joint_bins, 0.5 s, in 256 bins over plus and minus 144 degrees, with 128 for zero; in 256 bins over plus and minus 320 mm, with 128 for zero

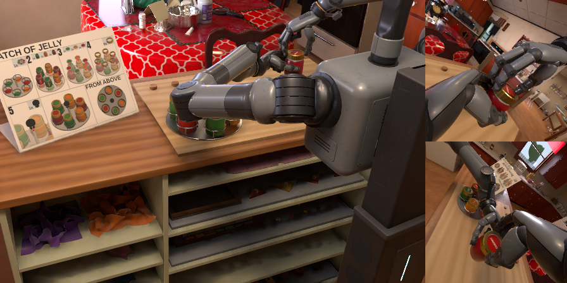R joints 123 83 -115 119 123 -39 -14, 541 -149 225, 0 -1 -100, 53 85 -1, 50, tips 17 13 124, 27 81 125, 6 79 125, -14 43 56. L joints 59 41 -59 96 131 -25 21, 537 -147 179, -50 -84 -20, -86 51 0, 54, tips 17 -14 124, 27 -84 125, 6 -85 125, -13 -42 57. Torso joints 654. Base. Camera -694 875 870, 73 -42 -54, -48 -88 4

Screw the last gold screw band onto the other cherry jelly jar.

130 129 123 139 88 122 191 94 128 128 128 128 128 128 128 128 128 128 128 128 128 128 128 128 128 128 128 104 127 128 128 128 128 128 128 128 128 128 128 128 128 128 128 128
